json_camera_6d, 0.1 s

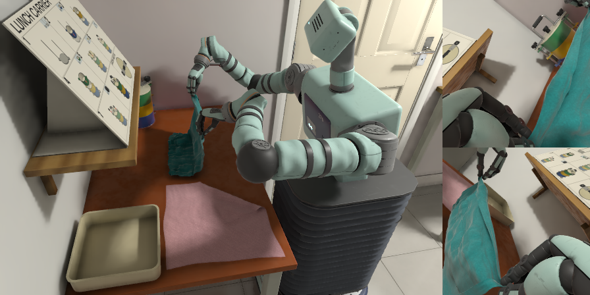R -113 -217 1245, -19 89 41, -46 29 -84, 0, tips 13 32 106, 18 43 106, 4 37 105. L -60 -54 1024, -39 72 58, 86 51 -4, 0, tips 13 -31 105, 18 -44 105, 4 -41 107. Base. Camera 753, 1 -80 -59
{"right": {"position": [-0.113, -0.217, 1.245], "rotation": [0.869, 0.347, -0.354, -0.458, 0.292, -0.840], "gripper": 0.000, "thumb": [0.013, 0.032, 0.106], "index": [0.018, 0.043, 0.106], "middle": [0.004, 0.037, 0.105]}, "left": {"position": [-0.060, -0.054, 1.024], "rotation": [0.320, -0.480, 0.817, 0.861, 0.506, -0.040], "gripper": 0.000, "thumb": [0.013, -0.031, 0.105], "index": [0.018, -0.044, 0.105], "middle": [0.004, -0.041, 0.107]}, "base": [0.000, 0.000, 0.000]}

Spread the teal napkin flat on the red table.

{"right": {"position": [-0.080, -0.194, 1.270], "rotation": [0.870, 0.331, -0.364, -0.466, 0.314, -0.828], "gripper": 0.000, "thumb": [0.014, 0.041, 0.103], "index": [0.017, 0.036, 0.104], "middle": [0.004, 0.035, 0.104]}, "left": {"position": [-0.027, -0.031, 1.048], "rotation": [0.324, -0.486, 0.812, 0.878, 0.475, -0.066], "gripper": 0.000, "thumb": [0.013, -0.040, 0.103], "index": [0.018, -0.039, 0.104], "middle": [0.004, -0.036, 0.104]}, "base": [0.000, 0.000, 0.000]}
